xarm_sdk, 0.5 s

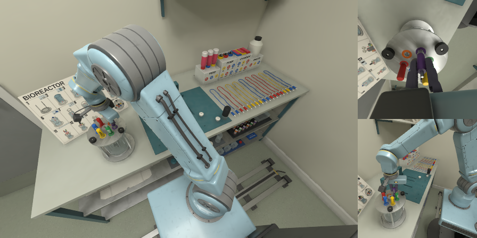R 496 250 223, 1 -1 -100, -91 -43 0, 15. Base. Camera 8 151 710, 56 -28 -78, -45 -89 0
arm.set_servo_cartesian([495.7, 249.7, 222.8, -180.0, -0.8, -64.8])
arm.set_gripper_position(179)
base.move(0.0, 0.0, 0.0)

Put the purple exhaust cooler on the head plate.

arm.set_servo_cartesian([495.4, 249.8, 218.8, -180.0, -0.8, -65.3])
arm.set_gripper_position(0)
base.move(0.0, 0.1, 0.0)
